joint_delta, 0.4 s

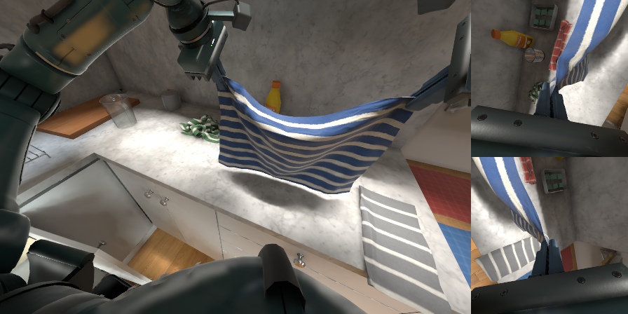R joints 131 54 -88 122 93 -99 -12, 416 -220 1257, 59 -10 -80, 78 -18 60, 2. L joints 104 41 -68 106 82 -93 -38, 504 133 1235, 56 -18 -81, -80 16 -58, 2. Torso joints 424. Base. Head 12 42. Camera 111 17 1358, 73 15 -67, 21 -98 0

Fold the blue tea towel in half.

R491509488516490485518498 L515488491499484481498500 B500500500 E501500
